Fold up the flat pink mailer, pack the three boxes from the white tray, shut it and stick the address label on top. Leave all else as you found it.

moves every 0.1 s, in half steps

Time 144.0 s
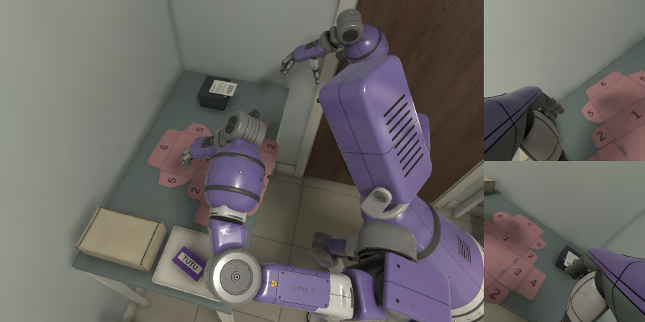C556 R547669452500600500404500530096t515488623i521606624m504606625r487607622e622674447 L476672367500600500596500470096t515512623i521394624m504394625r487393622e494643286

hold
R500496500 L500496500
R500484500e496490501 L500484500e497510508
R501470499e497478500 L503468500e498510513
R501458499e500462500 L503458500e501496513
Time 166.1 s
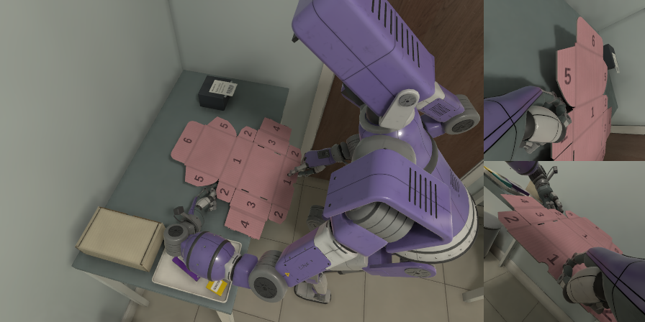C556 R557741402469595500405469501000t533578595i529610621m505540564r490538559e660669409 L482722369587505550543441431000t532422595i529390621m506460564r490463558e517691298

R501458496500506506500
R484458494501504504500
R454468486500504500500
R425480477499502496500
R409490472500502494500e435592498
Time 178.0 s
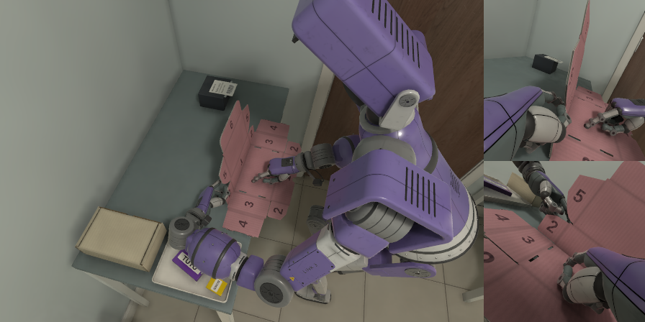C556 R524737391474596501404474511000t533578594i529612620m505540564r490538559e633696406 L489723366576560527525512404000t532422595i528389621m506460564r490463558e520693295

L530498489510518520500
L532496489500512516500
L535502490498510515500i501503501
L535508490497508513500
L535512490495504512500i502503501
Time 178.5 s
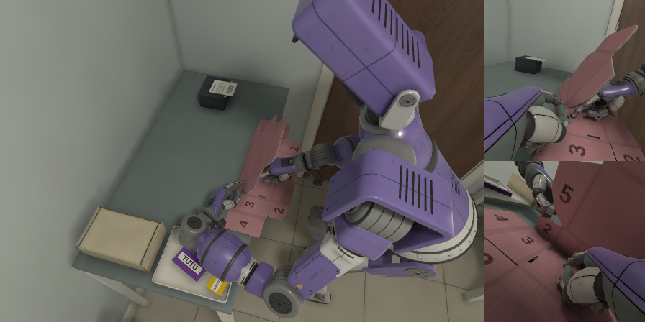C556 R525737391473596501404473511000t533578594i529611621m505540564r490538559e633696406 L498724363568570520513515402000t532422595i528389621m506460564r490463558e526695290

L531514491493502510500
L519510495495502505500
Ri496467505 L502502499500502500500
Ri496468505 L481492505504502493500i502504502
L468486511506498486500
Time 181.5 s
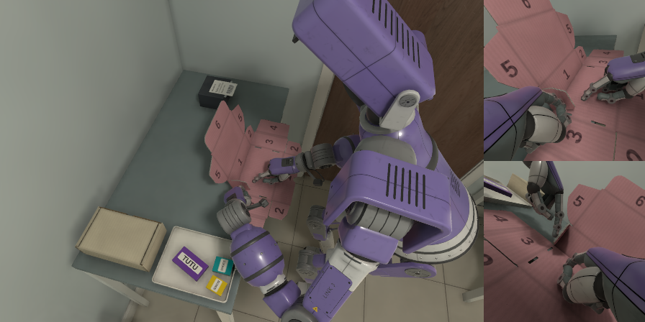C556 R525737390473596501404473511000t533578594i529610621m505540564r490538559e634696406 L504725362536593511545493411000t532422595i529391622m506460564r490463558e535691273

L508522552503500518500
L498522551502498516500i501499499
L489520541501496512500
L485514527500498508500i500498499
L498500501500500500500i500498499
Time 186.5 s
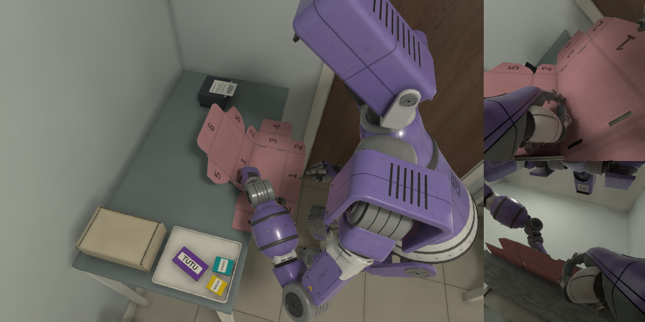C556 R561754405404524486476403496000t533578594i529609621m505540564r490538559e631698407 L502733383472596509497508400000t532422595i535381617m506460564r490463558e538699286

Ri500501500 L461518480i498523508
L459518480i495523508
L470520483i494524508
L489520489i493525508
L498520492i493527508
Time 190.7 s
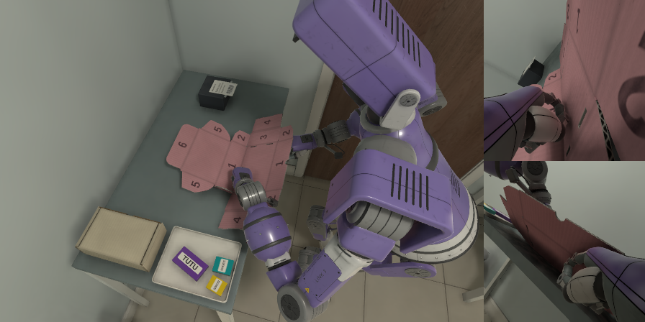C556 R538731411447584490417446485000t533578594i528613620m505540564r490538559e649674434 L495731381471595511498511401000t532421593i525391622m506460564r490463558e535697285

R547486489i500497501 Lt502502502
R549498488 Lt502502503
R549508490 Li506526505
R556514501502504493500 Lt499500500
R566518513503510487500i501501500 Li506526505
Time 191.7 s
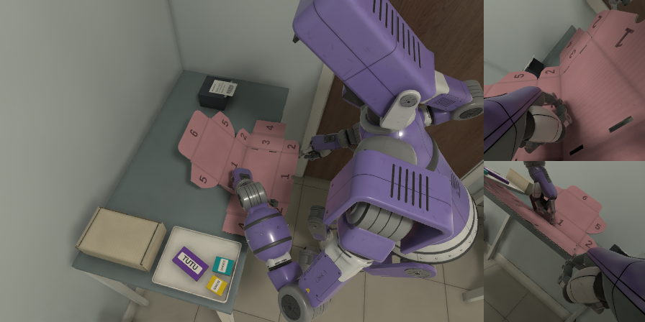C556 R565739420474597502404474512000t533578594i530608622m505540564r490538559e664660418 L495732381470595510499511401000t533422595i529392622m506460564r490463558e535697285

R520496607497512468500i499503498
R517490612495510468500i499504498e464444639 Li505523504
R513490604496508470500
R506494565499506482500i500499500 Li505522504
R500498523500502494500i500499501
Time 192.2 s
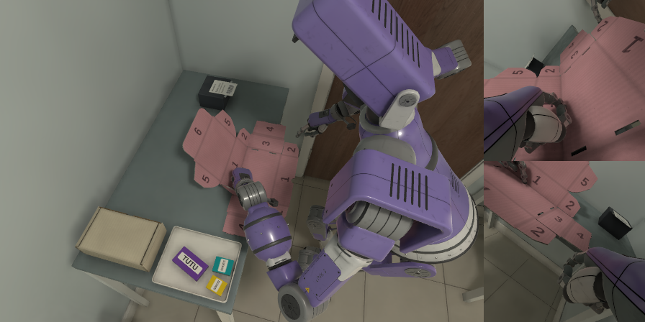C556 R570738445499600500402499520000t533578594i528611621m505540564r490538559e656647447 L495732381470595510499510401000t533422595i529393622m506460564r490463558e535697285

R501500502 Li505521503
Li505521504
R501502498501498504500 L506524492i505521504
R519512486503492524500 L503510503i505520504
R540524474506484544500 L500492515
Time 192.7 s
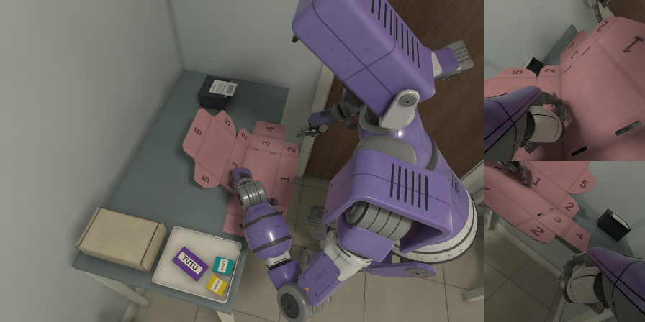C556 R572739445493600501402493518000t533578594i529610621m505540564r490538559e659648443 L495731382471595509499509400000t533422595i530395623m506460564r490463558e535698286

R543530461507480556500 L499478511
R530530452506480557500 L501468504489506497500i501511501e481498520
R513532442502480560500 L513476503491522482500i498493499
R496534435500480560500 L526494505492536465500i495486497
R480532431498482559500 L529510506493538460500i496483497
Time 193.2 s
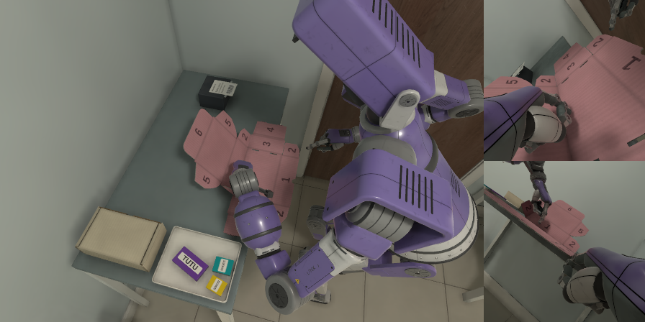C556 R576747431442582500418442500000t533578594i529610622m505540564r490538559e663663416 L498727384485599505484503401000t533422595i532403625m506460564r490463558e526695292

R472528429495482557500 L524520506495532466500i497488497
R463528427495484557500 L514532498497520480500i499492498
R451530422494484560500 L506540490
R440526421493486558500 L498538484
R437522424492488554500 L494534479i499500500
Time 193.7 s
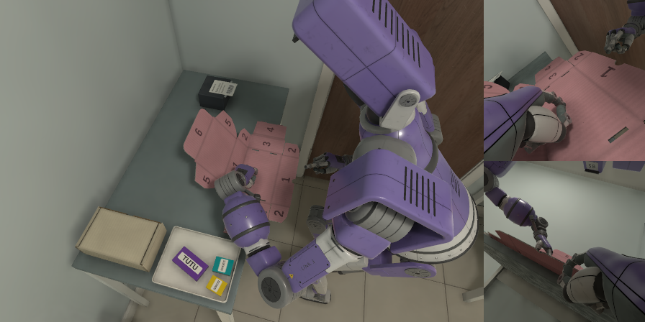C556 R564752410409539487462408494000t533578594i529610622m505540564r490538559e641691408 L502733383501600505469505405000t533422595i530386620m506460564r490463558e523694293

R458512454495492533500 L495532483
R482504486497496511500 Li499506503
Li499509504
Li498511505
Li498513506
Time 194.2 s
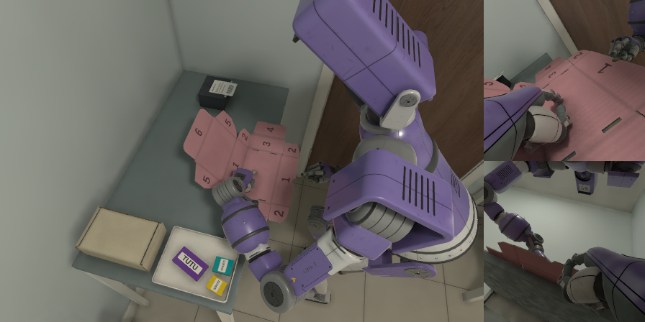C556 R558753403405524482476403496000t533578594i529610622m505540564r490538559e630698407 L501735381503600508469508405000t533422595i530379616m506460564r490463558e524694292

R501500502 Li498514506
R490500503 Li498516507
R471498506 Li498517507
R457498508 Li498518507
R454498507 Li497519508
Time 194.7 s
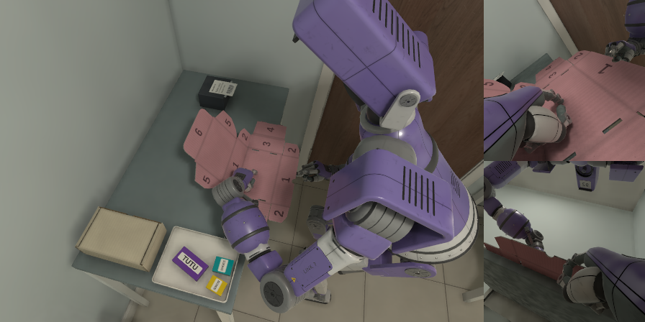C556 R553753404405524482476403496000t533578594i529610622m505540564r490538559e628699408 L501735381503600508469509405000t533422595i530381617m506460564r490463558e525694292

R468488505501500496500 Li497521508
R488468503503500489500 Li497522508
R504454505505500480500 Li497522508
R504446505505500472500 Li497523508
R498446507506502469500i500502499 Li497524508
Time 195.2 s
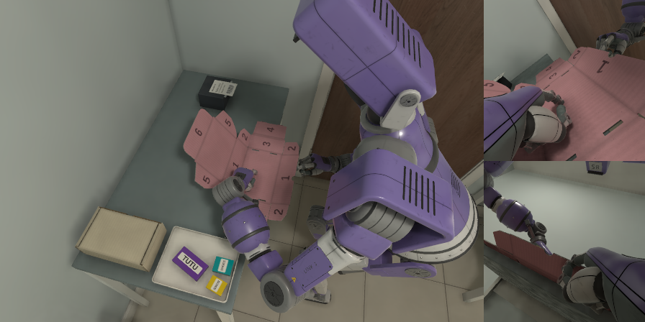C556 R550744406411542483459409492000t533578594i529604624m505540564r490538559e641690409 L501735382503600509469509405000t533422595i529383618m506460564r490463558e525694292

R490446507506502469500i500506497 Li497525508
R480450510506500469500i500509497 Li497526508
R474454511504500470500i500510496 Li497527508
R468462511505502472500 Li498528508
R462470513504502476500i499509497 Li498529507
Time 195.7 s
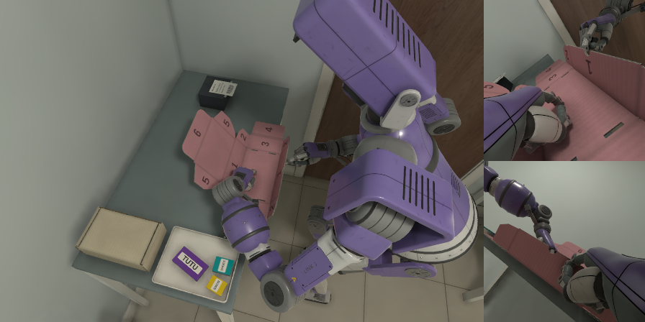C556 R545734408426566487435425488000t533578594i529602623m505540564r490538559e654677415 L501734382503600509470510405000t533422595i528386620m506460564r490463558e525694292

R460480511504500478500i499513496 Li498530507
R458488512504500478500i499514495 Li498531507
R460498511504502478500i499513495 Li499532507
R462506513504502478500i499509496
R470510511503502481500 Li499533507
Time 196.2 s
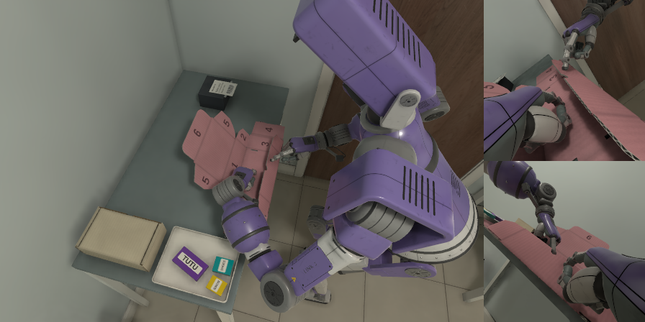C556 R537733411440579489422439485000t533578594i530613620m505540564r490538559e650677429 L501734382503600509470510405000t533422595i528387620m506460564r490463558e525694292

R479508508501502487500
R498498501502500491500i498504498 Li498533506
R519482495502500491500i498503499 Li498533506
R535476492502502491500i498502499 Li498534506
R543482490i499500500
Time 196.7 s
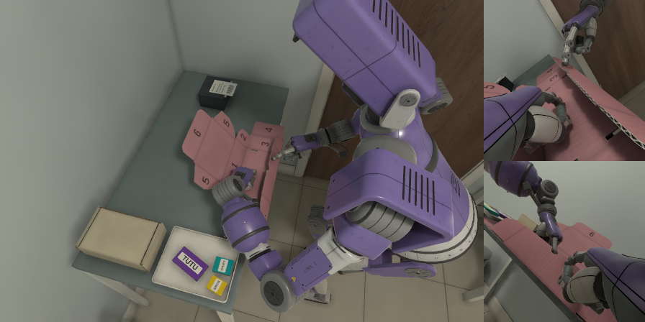C556 R541730410448585491417447485000t533578594i529617618m505540564r490538559e651673434 L501734382503599510470510405000t533422595i529388621m506460564r490463558e525694292

R547494489i498499501
R547506489i499497502
R553514496501502496500i499496502 Li497534505
R564516507501504489500i500494503
R563524516501516481500i501495502
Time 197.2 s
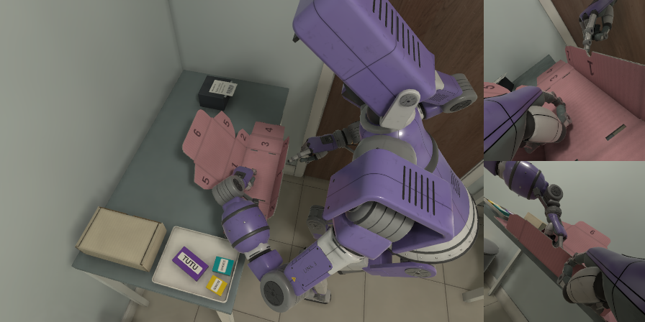C556 R557732410452587493414451487000t533578594i528613621m505540564r490538559e660662426 L501734383503599510470510405000t533422595i529389621m506460564r490463558e525694292

R552536521501534473500
R538538533501540466500 Li498533505
R530528556500536463500
R523514581498526463500
R522502600497516466500e482466613
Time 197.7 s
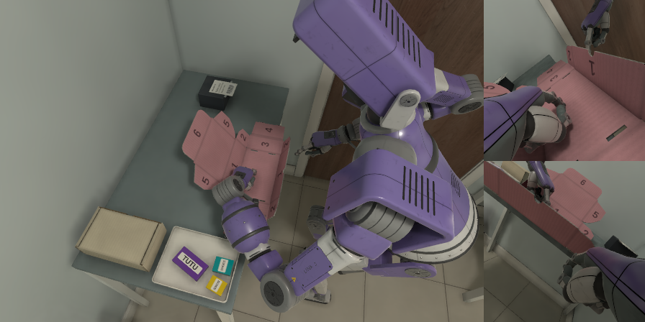C556 R566739423477597502404477513000t533578594i529610621m505540564r490538559e664658421 L501734382503599510470510405000t533422595i529390621m506460564r490463558e525694292

R518494609495510468500
R514490610496508470500
R509492585497506476500
R503496541
Li497532505
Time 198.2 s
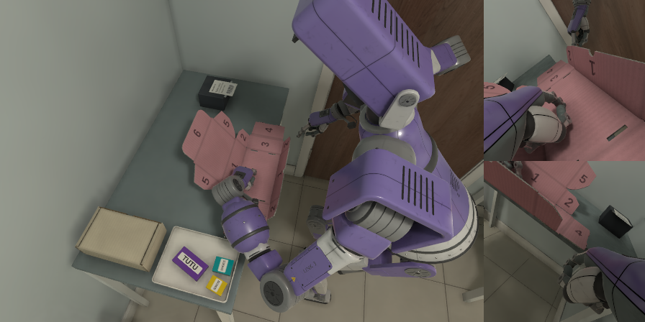C556 R571738445500600499402500520000t533578594i529610621m505540564r490538559e655646449 L501734383503599510470511405000t533422595i529390621m506460564r490463558e525695292

hold
hold
R498500501e505508488
Re514520469 Li497531505
Re520530453
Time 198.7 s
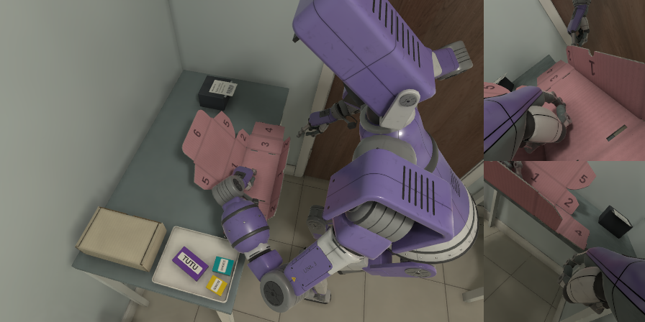C556 R571738445500600500402500520000t533578594i529610621m505540564r490538559e657648446 L501734383503599510470510405000t533422595i529390621m506460564r490463558e525694292

Re520536445
Re519538441
Re515542435 Li498531506
Re510546431
R498500501501500498500e506550426
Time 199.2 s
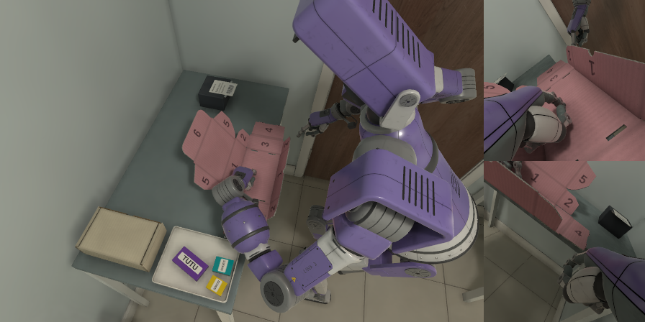C556 R571738445500600500402500520000t533578594i529610621m505540564r490538559e661658429 L501734382503599510470510405000t533422595i529389621m506460564r490463558e525694292

Re498556418
R498500501500500500500e490558413
Re479560410
Re468564407 Li497532505
Re456564409
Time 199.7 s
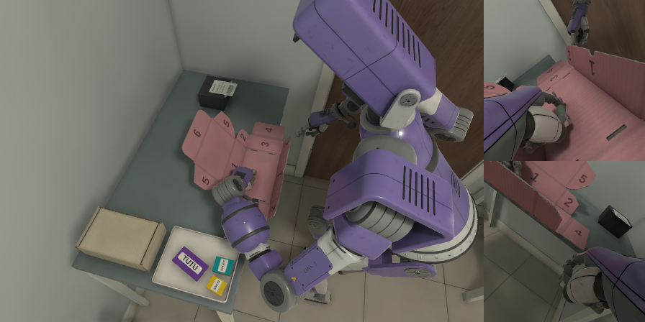C556 R571738445500600500402500520000t533578594i529610621m505540564r490538559e657674406 L501734382503599510470510405000t533422595i529389621m506460564r490463558e525694292

Re442564410
Re435558418
Re455536452
Li497532505
hold
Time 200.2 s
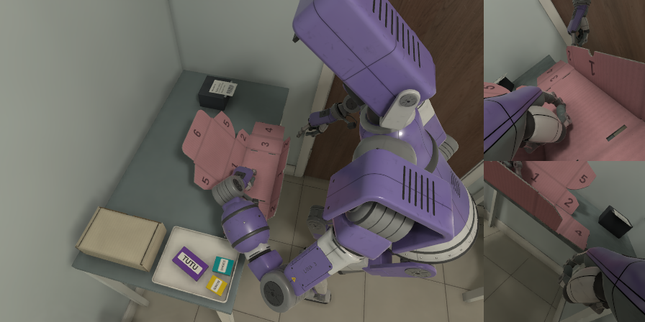C556 R571738445500600500402500520000t533578594i529610621m505540564r490538559e645686390 L501734383503599510470510405000t533422595i529390621m506460564r490463558e525694292

hold
hold
R495492495500484500500e528482540
R489486491499468502500e552462583
R486484487499460504500e550456596
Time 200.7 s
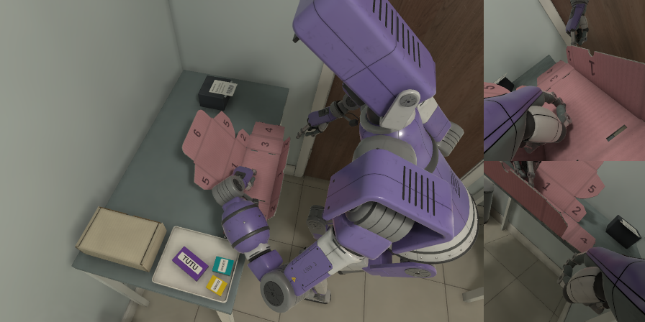C556 R570736444499600500400499505000t533578594i529610621m505540564r490538559e650682398 L501734383503599510470510405000t533422595i529390621m506460564r490463558e525694292

R486486487497462505500e529468579
R484486486497462505500
R482484486499462504500
R482484486499462504500
R477484486497460505500
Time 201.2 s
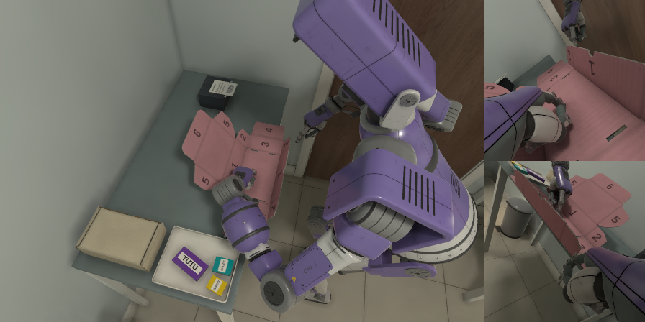C556 R565731440495600498405494469000t533578594i529610621m505540564r490538559e654676417 L501734382503599510470510405000t533422595i529390621m506460564r490463558e525694292

R477486486497460503500
R475486484499462502500
R474484482499462504500e475506551
R475484484499462504500
R472486489499462502500
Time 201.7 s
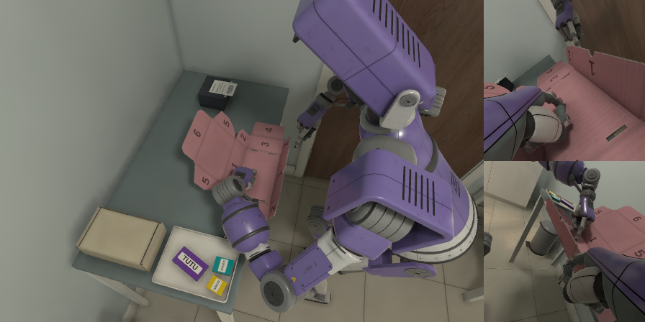C556 R559727436493600494423491437000t533578594i529610621m505540564r490538559e648676433 L501734382503599510470511405000t533422595i529390621m506460564r490463558e525695292

R471490500500464500500
R469494517503464497500
R467498532505466495500
R458498537505478496500
R451494533
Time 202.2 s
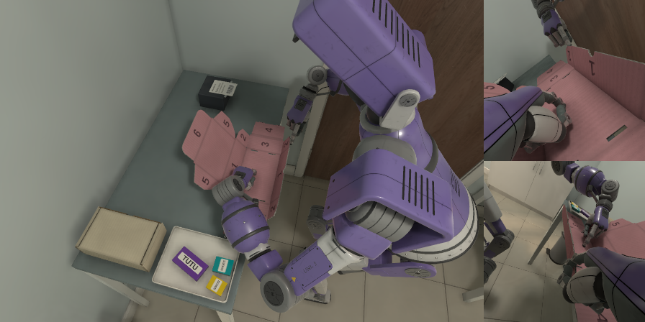C556 R551726441497600496442495418000t533578594i529610621m505540564r490538559e634676451 L501734383503599510470510405000t533422595i529390621m506460564r490463558e525694292

R449490517500498500500
R445488503
R446488486
R450486470500502500500
R461490457
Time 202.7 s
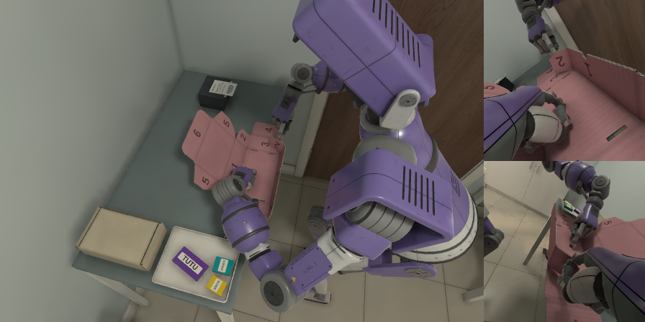C556 R536723439497600496443495418000t533578594i529608622m505540564r490538559e622678458 L501734383503599510470510405000t533422595i529390621m506460564r490463558e525694292

R471494450e476522490
R489496445i500503499
R503498443
R517502450i500503498
R521502463
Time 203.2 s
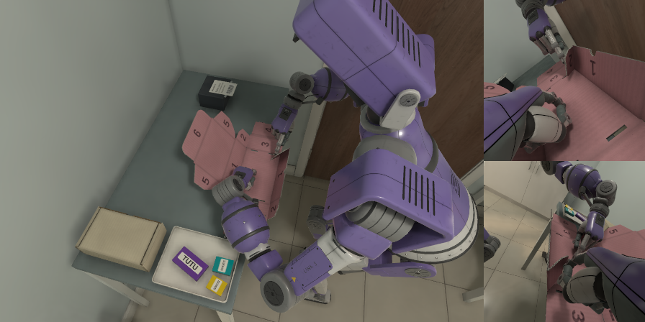C556 R536722426497600496443495418000t533578594i528610621m505540564r490538559e620682455 L501734383503599510470510405000t533422595i529390621m506460564r490463558e525694292

R504500493
R485500521
R478500541i501500500
R484502552i501500500
R499504556
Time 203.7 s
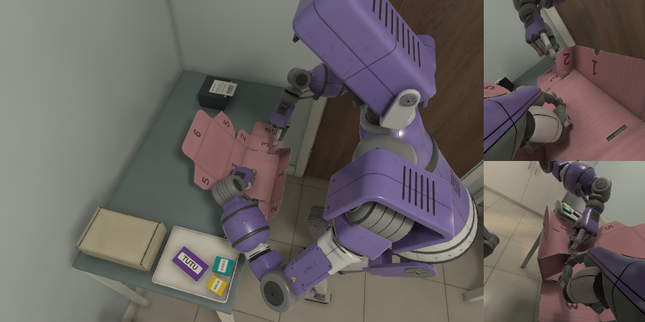C556 R533722434497600496443495418000t533578594i529611620m505540564r490538559e619681457 L501734383503599510470510405000t533422595i529390621m506460564r490463558e525694292

R509504556499502498500i500499501
R502504558497508488500
R485504558492514477500
R476504555488518472500
R475502551490520472500
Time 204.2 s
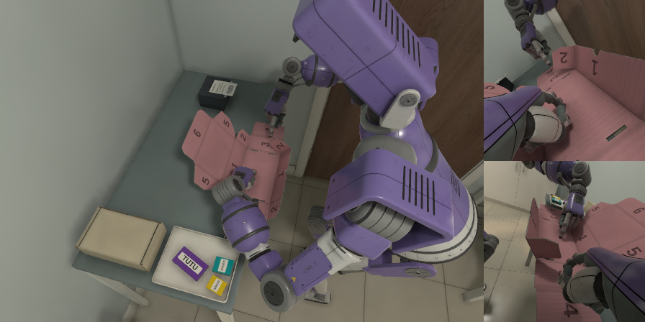C556 R532723449512598488434499425000t533578594i529610621m505540564r490538559e613678462 L501734383503599510470510405000t533422595i529390621m506460564r490463558e525694292

R471502544492520471500
R467502536492520471500
R463502529492520471500
R460500526492520471500
R457500523494520471500
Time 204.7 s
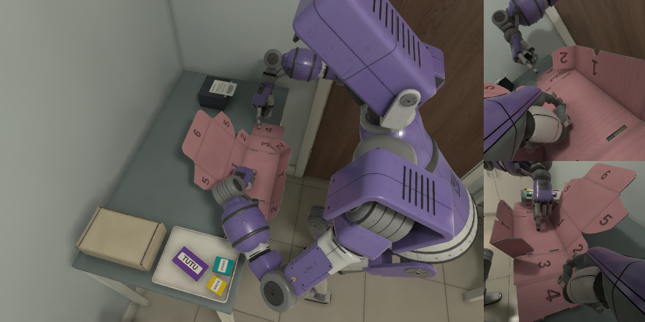C556 R524723457535590475423513438000t533578594i529610621m505540564r490538559e595677466 L501734382503599510470510405000t533422595i529390621m506460564r490463558e525694292

R452502520494518471500
R436502516494518471500
R422504510496518472500
R420504496497514476500
R431506482498510480500
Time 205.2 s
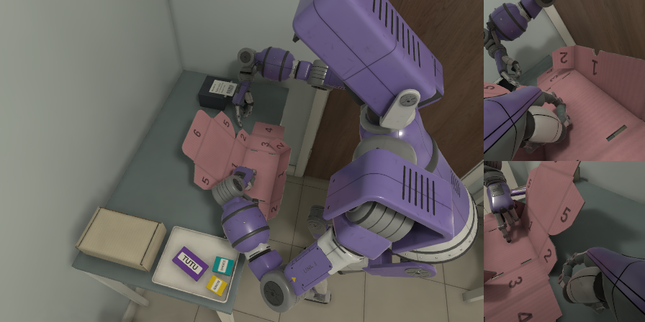C556 R508723459551578465420530448000t533578594i529610621m505540564r490538559e568675462 L501734382503599510470510405000t533422595i529390621m506460564r490463558e525694292

R459508464501506487500
R485508452
R513510465495496497500
R532510483491490498500
R540502493495490505500
